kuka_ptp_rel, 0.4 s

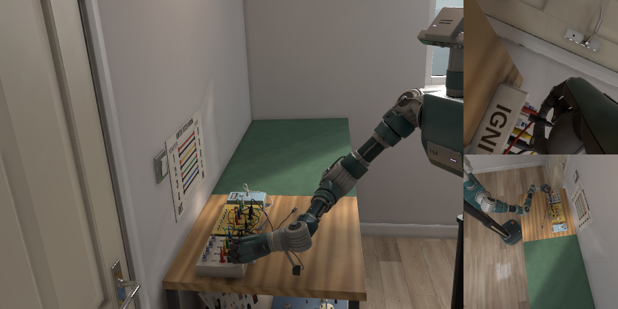R joints 41 18 -57 69 -34 -66 13, 712 -189 72, 39 -86 -31, 91 41 2, 0, tips 18 35 106, 19 55 108, 7 45 65, -10 43 57, -22 41 52. Torso joints 796. Base. Camera 1065 1003 851, -29 -89 -34, -94 33 -8

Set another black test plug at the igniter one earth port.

PTP_REL {A1 -0.15, A2 -0.13, A3 -0.08, A4 -0.47, A5 -0.31, A6 0.24, A7 0.44}
GRIP(0.0)
